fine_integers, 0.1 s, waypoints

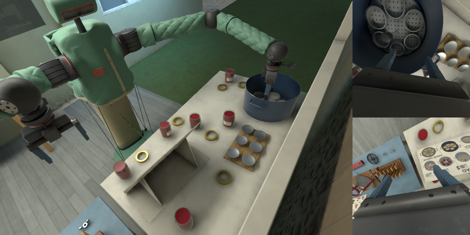R 655 -343 1205, 0 0 -100, 0 100 0, 110. L 847 592 975, 0 0 -100, 40 -92 -1, 77. Base. Camera 1180 -261 1621, -60 40 -70, 66 74 -14
65484,-34284,120488,7,-31389,7,11000,84684,59210,97450,-30706,-6396,38,7726,0,0,0

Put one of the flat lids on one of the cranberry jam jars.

65487,-34254,120474,5,-31403,-3,11000,85885,49568,97311,-30758,-6360,-23,7726,23,28,-1
